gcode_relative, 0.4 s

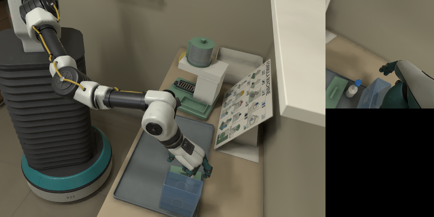R 435 -753 962, 8 10 -99, 81 -59 0, 96, tips 15 -12 123, 24 106 124, 7 106 125, -10 40 65, -21 39 59. Base. Camera 158 -1181 1633, 27 69 -67, 96 -27 11

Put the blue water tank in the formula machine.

G91 G1 X-11.8 Y-24.3 Z-9.2 A0.0 B0.1 C-0.1 S96.0
